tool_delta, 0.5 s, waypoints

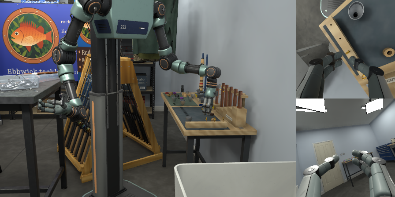R -439 270 1069, -35 -45 -82, -93 27 24, 31, tips 0 -25 145, 12 23 147, -12 23 147. L 353 406 1430, -10 99 -12, 53 15 83, 17, tips 0 18 145, 12 -16 147, -12 -16 147. Base. Camera 496, 0 22 97, 100 -1 0

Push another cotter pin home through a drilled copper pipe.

R500500500500500500501i500500500m500500500 L500507530500501501501t500500500i500500500m500500500
